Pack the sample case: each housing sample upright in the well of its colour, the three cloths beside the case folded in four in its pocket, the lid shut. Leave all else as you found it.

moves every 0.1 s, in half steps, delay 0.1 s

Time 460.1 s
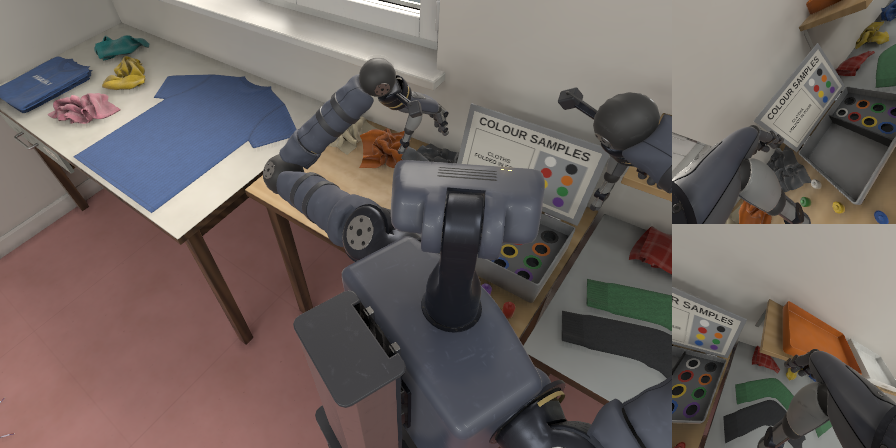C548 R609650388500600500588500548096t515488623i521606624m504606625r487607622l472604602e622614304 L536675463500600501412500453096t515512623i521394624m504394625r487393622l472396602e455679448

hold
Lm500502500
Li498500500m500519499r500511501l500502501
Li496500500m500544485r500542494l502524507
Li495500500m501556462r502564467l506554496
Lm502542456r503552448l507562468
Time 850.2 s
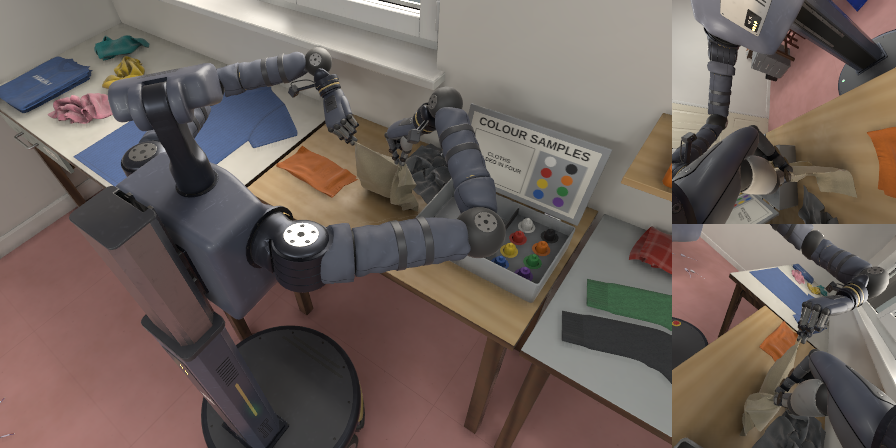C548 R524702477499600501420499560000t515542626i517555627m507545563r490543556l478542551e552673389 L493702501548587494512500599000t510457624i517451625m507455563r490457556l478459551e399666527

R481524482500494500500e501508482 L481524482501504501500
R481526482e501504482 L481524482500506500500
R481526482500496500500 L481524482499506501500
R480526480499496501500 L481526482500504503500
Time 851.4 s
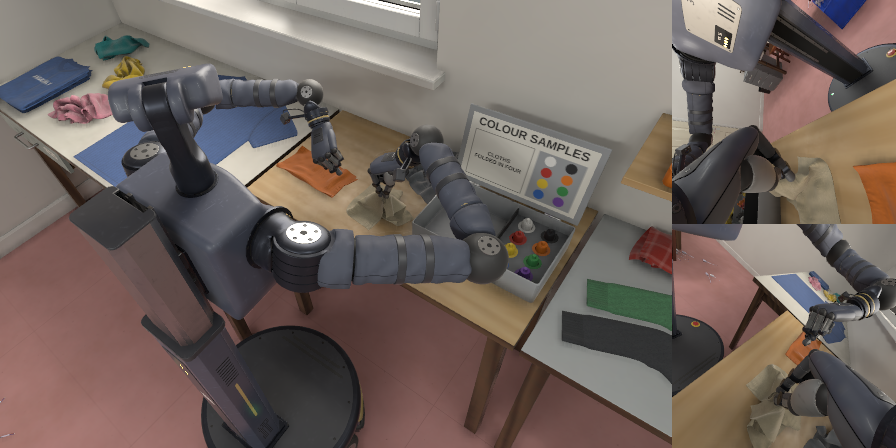C548 R512719465499600500414499552000t515542626i517555627m507545563r490543556l478542551e552680379 L481719489545589490522500597000t508448621i519463620m506454563r490457556l478459551e391673528

R483526483500496500500 L481528482500504503500m500502507r500502506l501502505
R483528483500496500500 L483528483501506501500t507508503m500502508r500502507l501502506
R483528483500496500500 L483528483501506501500t509488495i501507497m500501503r500500502l500500501
R483528483500496500500 L483528483500504503500t508494498i501501500m500500497r500500497l500499498
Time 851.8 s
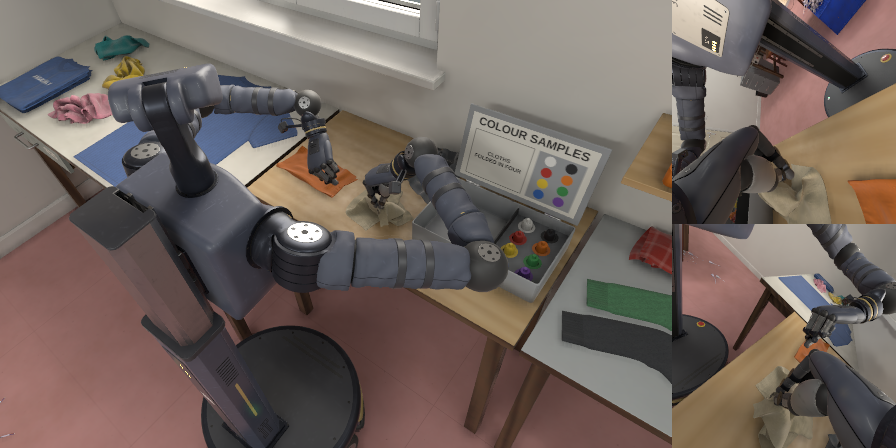C548 R508724461499600500413499549000t515542626i517555627m507545563r490543556l478542551e552682376 L477725486543590489526500597000t507451622i518459622m506456568r490459561l479460555e390676528

R483528483500496500500 L483526483499504501500t507502501i500494503m500500497r500500497e492506500
R483528483500496500500 L483526483500504500500t506508504i499489504m500500499r500500499
R483528483 L483528483501504501500t505507503i499490503m500501503r500500503l500501502
R483526483500496500500 L483528483500504503500m500501505r500500504l500501504
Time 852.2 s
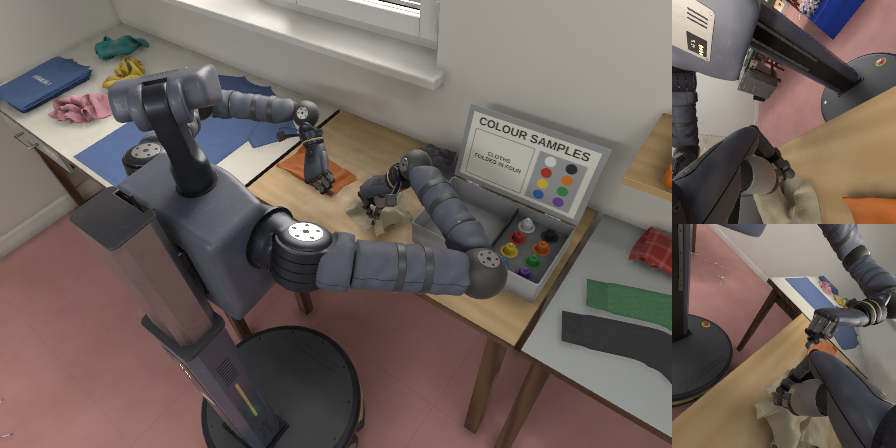C548 R504730458499600500412499547000t515542626i517555627m507545563r490543556l478542551e551685374 L474731482542590488529500596000t508451622i519458622m506456567r490459559l479460554e388678528

R481526482 L483526483500504503500m500501505r500501505l500501504
R481526482500498500500 L481526482501504501500i500492502m500500504l501500503
R481524482e500500486 L481526482500504500500t505504502m500500503r500500503l501500502
R481524479 L481524482
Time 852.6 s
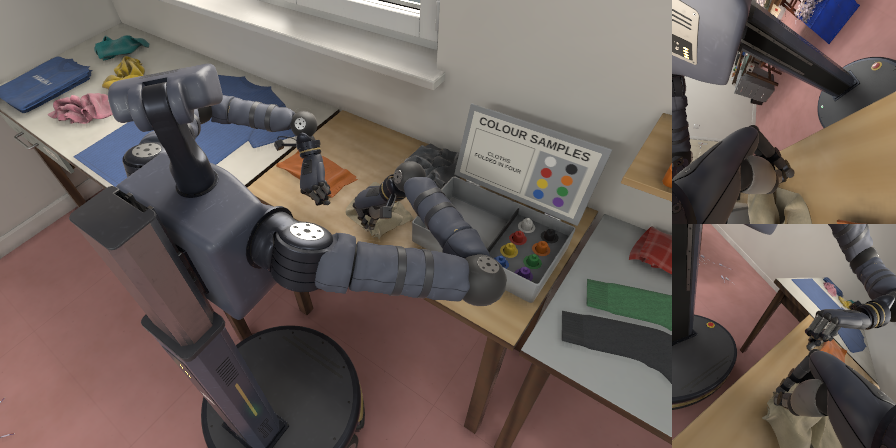C548 R500736454499600500411499545000t515542626i517555627m507545563r490543556l478542551e551687372 L470736478540591487532500595000t508453622i519457623m506457572r490460564l478461558e387680528

R481524479 L481524479500502500500i500492503r500500501
R480524480 L481524479500504500500
R483522483 L483522480t504505502i501492503
R486518483 L486518486500502500500i501493502e494502500
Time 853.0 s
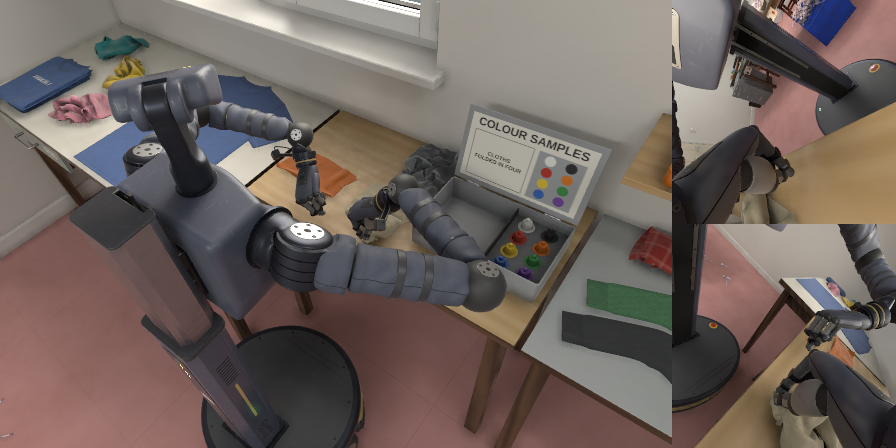C548 R496742449499600500411499545000t515542626i517555627m507545563r490543556l478542551e550688368 L466742473540591485534500594000t508453623i519455624m506457574r490460566l479461559e385684527

R490512487 L489512489
R493508493 L493506493
L497504497
Lt503503501
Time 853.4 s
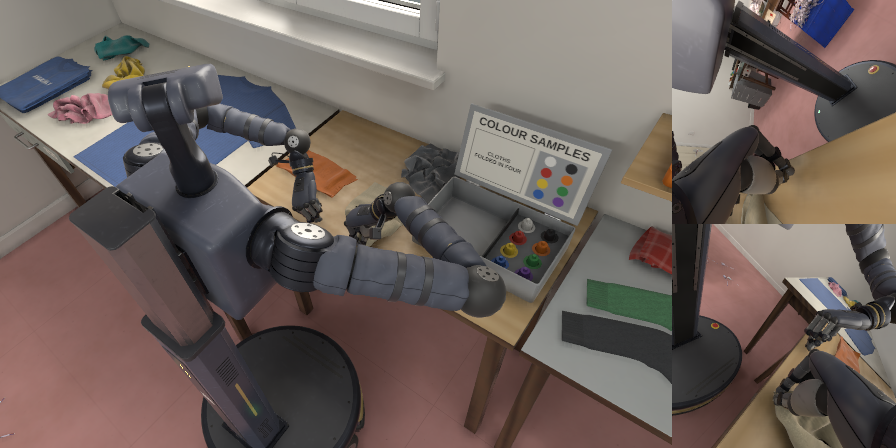C548 R494744447499600500411499545000t515542626i517555627m507545563r490543556l478542551e550688367 L464745471540591485535500594000t508455623i520454624m506457574r490460566l479461559e384684527

hold
Li501494502
hold
hold
Lt502503501
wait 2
Lt502503501
hold
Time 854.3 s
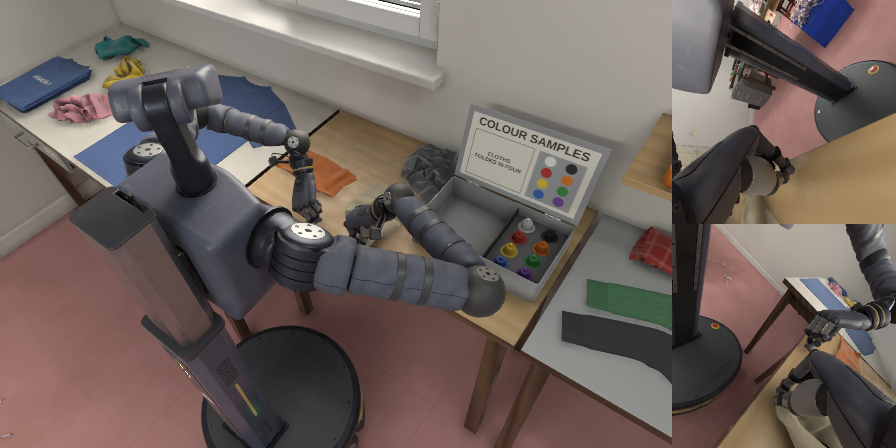C548 R494744447499600500411499545000t515542626i517555627m507545563r490543556l478542551e550688367 L464745471540591485535500594000t509456623i521452625m506457574r490460566l479461559e384684527

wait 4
Lt502500501
hold
Li499498500
Lt502500500
hold
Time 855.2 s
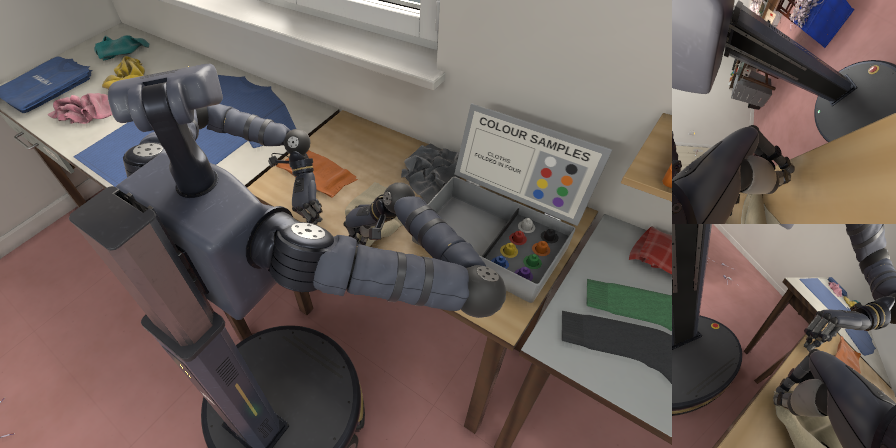C548 R494744447499600500411499545000t515542626i517555627m507545563r490543556l478542551e550688367 L464745471540591485535500594000t510457624i521451625m506457574r490460566l479461559e384684527

hold
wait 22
L500492503501498501500i501496501
L501484504500494503500t502500500
L504470510501486504500t502506500i501491501
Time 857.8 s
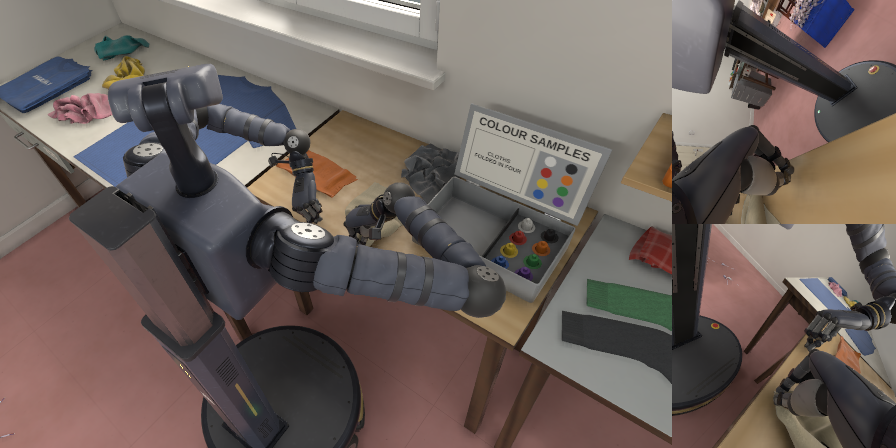C548 R494744447499600500411499545000t515542626i517555627m507545563r490543556l478542551e550688367 L464744472539591486534500594000t509458624i520452625m506457574r490460566l479461559e384683527

L507456515501480507500t502502500i500494501
L509448520501476507500t502509500i499489500
L513446521500472508500t501503500i499495500
L517450525501470510500t502510500i499490500e497460506
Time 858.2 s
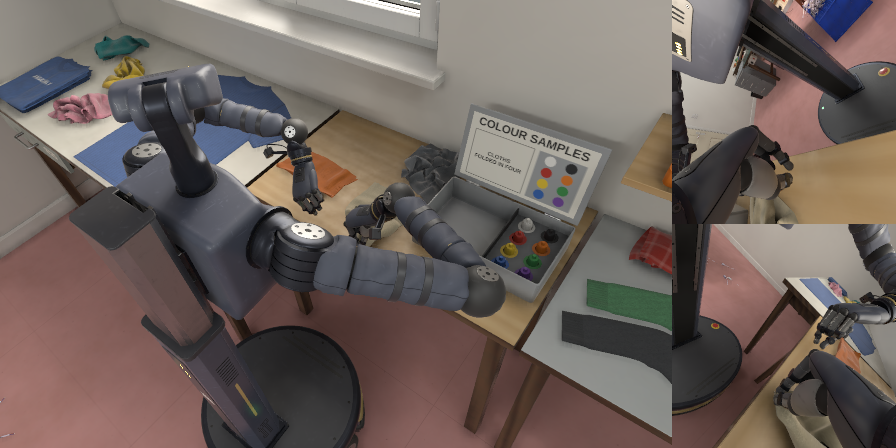C548 R494744447499600500411499545000t515542626i517555627m507545563r490543556l478542551e550688367 L465736475537592492521500598000t511462624i520445626m506457574r490460566l479461559e383679528

L520454528501470510500t502503500i499496500
L523458531499472510500t502509500i498491500
L524460532496472510500t501503500i498497500
L527462535499470510500t501507500i498493500
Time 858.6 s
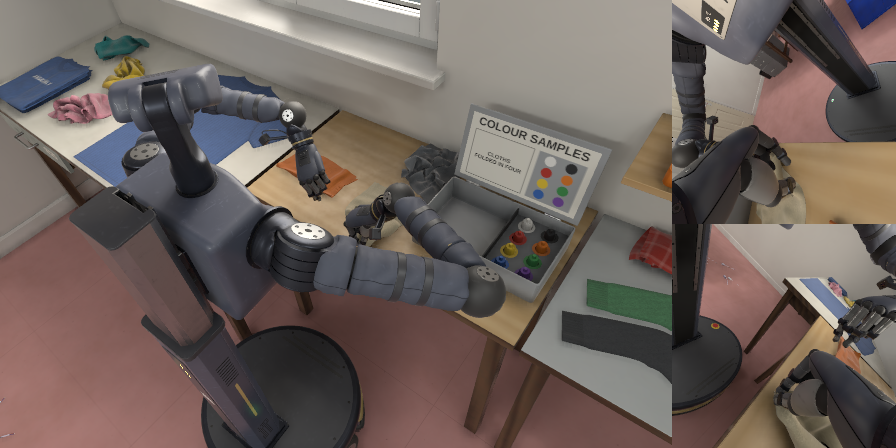C548 R494744447499600500411499545000t515542626i517555627m507545563r490543556l478542551e550688367 L469726481531595499500501600008t513469624i519437626m506457574r490460566l479461559e382672529

L530464535499470510500i498497500
L533466535499472510500t500506500i498494500
L536470535499472510500t501503500i498497500e518474501
L536474535499470510500t501505500i499495500e524472498
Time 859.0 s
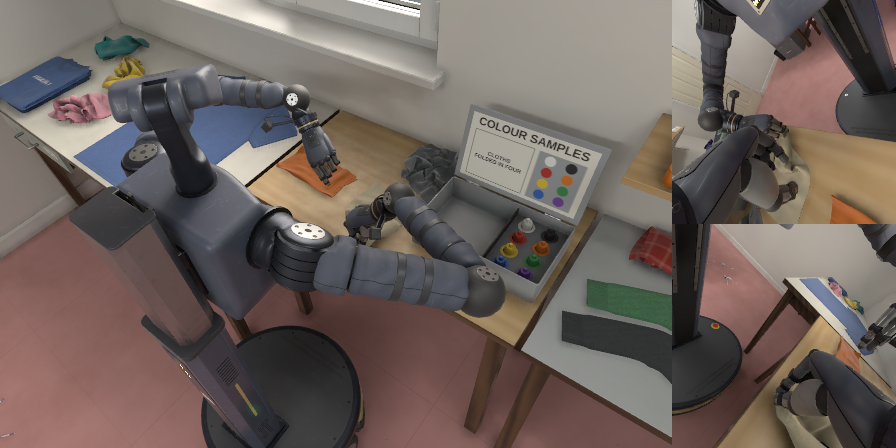C548 R494744447499600500411499545000t515542626i517555627m507545563r490543556l478542551e550688367 L475718490522597504476502597019t514477624i516430626m506457574r490460566l479461559e386666529

L538476535497470509500t501503500e521474498
L540480531497472509500t500505500i500495500
L540484528499472510500i500497500
L541490524497470509500t500505500i500496500
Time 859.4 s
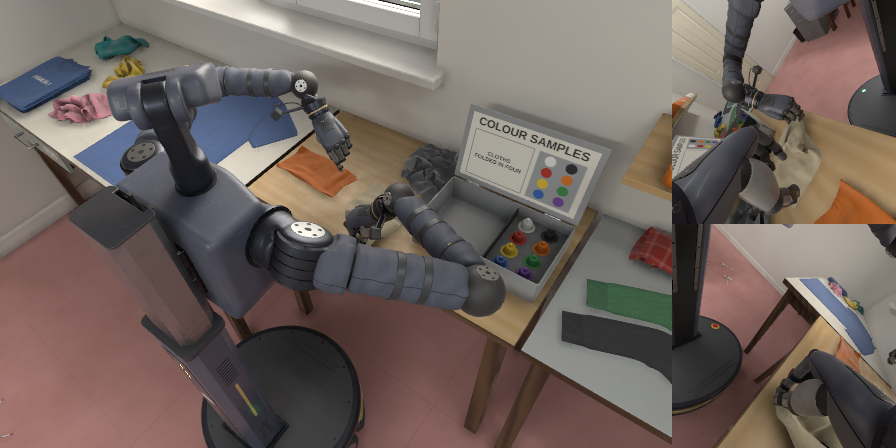C548 R494744447499600500411499545000t515542626i517555627m507545563r490543556l478542551e550688367 L482713496515599506458501591024t515480624i515425626m506457574r490460566l479461559e390662529

L544490524496470507500
L544490524494470506500t500504500i500496500
L544492524494470506500t500503500
L544494526493470507500t500504500i500496500e534484491
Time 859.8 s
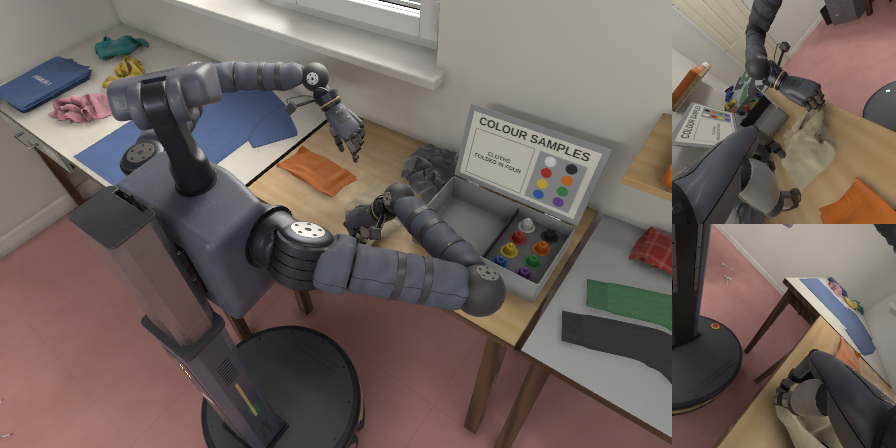C548 R494744447499600500411499545000t515542626i517555627m507545563r490543556l478542551e550688367 L492711502507600505437501577032t515486624i515421626m506457574r490460566l479461559e399660527

L544494526493472507500e535484490
L541494524494474506500t500503500i500497500
L536496518496478504500t500502500i500498500
L526498514497484503500
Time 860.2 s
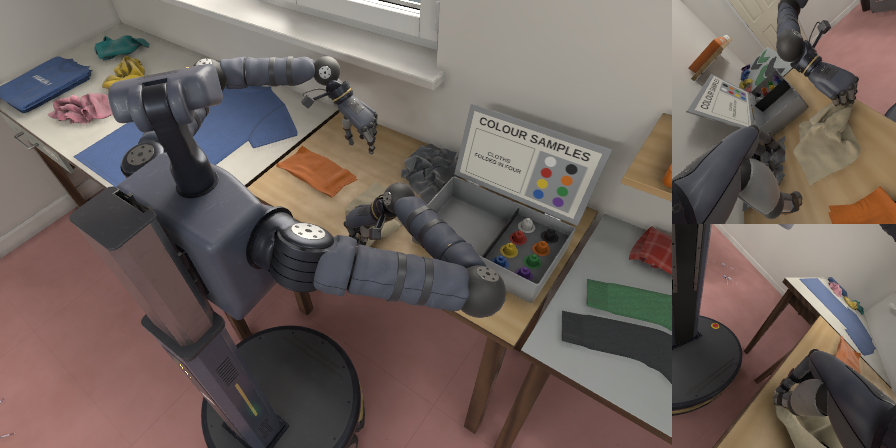C548 R494744447499600500411499545000t515542626i517555627m507545563r490543556l478542551e550689367 L500710506502600501424501565037t515489624i515417626m506457574r490460566l479461559e404657526

L516500510499490501500
hold
hold
hold
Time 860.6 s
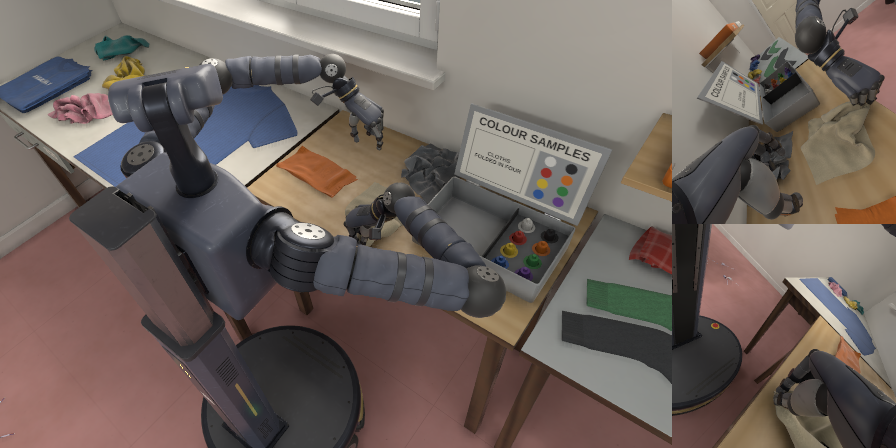C548 R494744447499600500411499545000t515542626i517555627m507545563r490543556l478542551e550688367 L504710509500600500419500558039t515490624i515416626m506457574r490460566l479461559e407657525

Rt502522491i503476489r499500501l500500501
Rt501507497i501491496m500499505r500499502
Rt500489499i498508499m500500506r500498505l501498504
Rt500483499i497515499m500498508r500498509l501497507
Rt501481499i498516499m500499507l501498506
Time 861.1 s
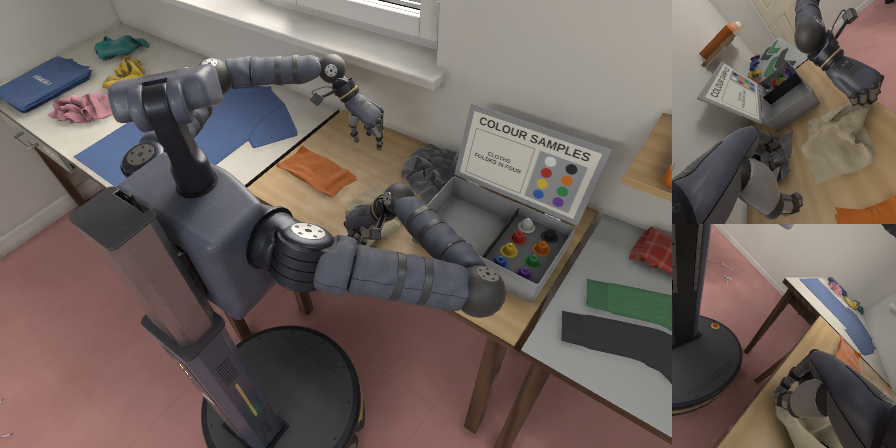C548 R494744447499600500411499545000t515538625i517557625m507544568r490541559l478540553e550689367 L504710509500600500419500558039t515490624i515416626m506457574r490460566l479461559e407657525

Rt500488500i499510500m500499504
Rt500496500i500503500m500500502r500500502l500500502
Ri500499500m500501501
Rt500501500i500499500
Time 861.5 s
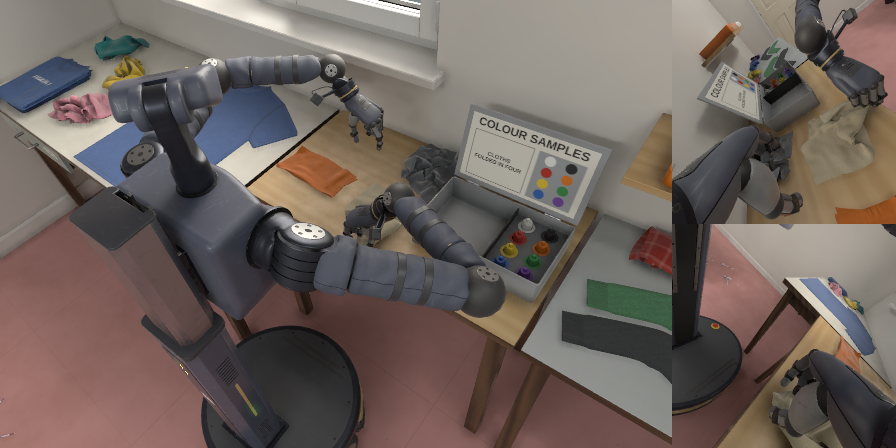C548 R494744447499600500411499545018t515524624i515570625m507543574r490541566l478539559e550689367 L504710509500600500419500558039t515490624i515416626m506457574r490460566l479461559e407657525

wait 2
R500498500 L494498503500496500500
R500496500t500498500i500502500 L487496507500494500500
R499492499 L476494516500490500500
R496488499500502500500t500496500i500504500 L465492524500484500500
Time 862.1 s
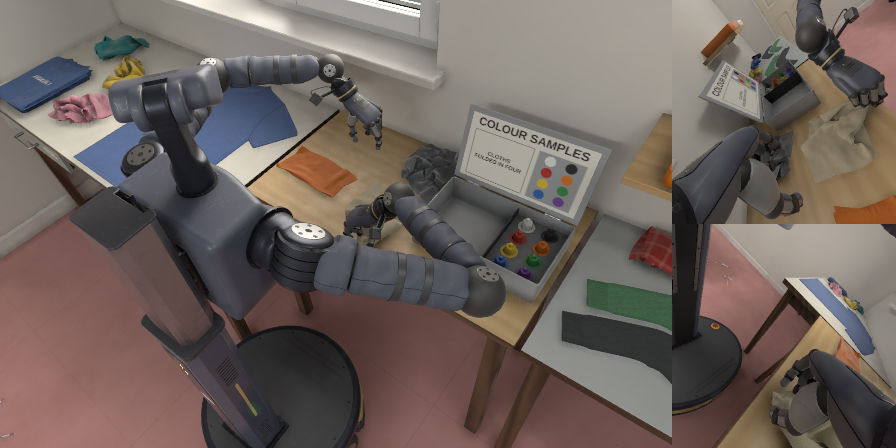C548 R494744447499600500411499545019t515523624i515570625m507544574r490541566l478539559e550688367 L502709510500600500417500556039t515490624i515416626m506457574r490460566l479461559e404657526

R496484499500504500500 L455492529500480500500
R497482500t500496500i500503500 L447492529500478500500e438478509
R499480501500502500500t500497500i500503500 L444494529500478500500
R499478501500504500500t500497500i500503500 L444494529500478500500
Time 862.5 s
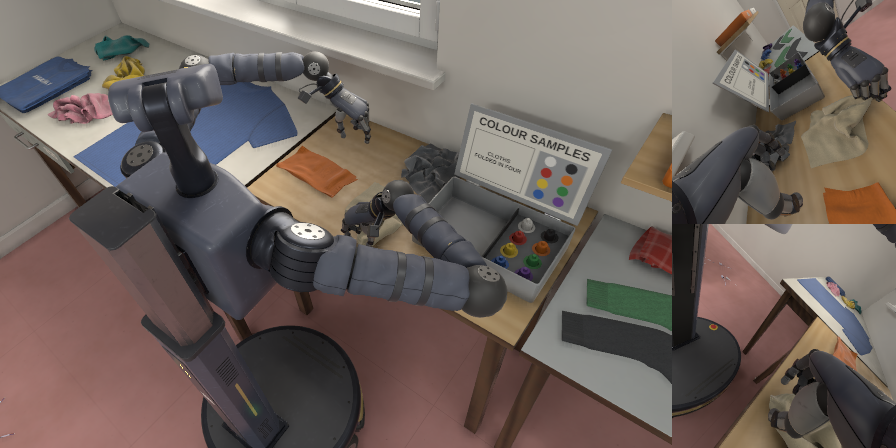C548 R494741447499600500411499546024t515520624i515574625m507544574r490541566l478539559e550687367 L494708515500600500411500545039t515490624i515416626m506457574r490460566l479461559e395654527

R496474504500506500500t500497500i500503500 L444498526500478500500
R494472509500506500500t500497500i500503500 L442500525499478501500
R492468517500506500500t500497500i500503500 L439502525499478501500
R489464526499506499500t500497500i500503500 L438502526501478501500e433488493
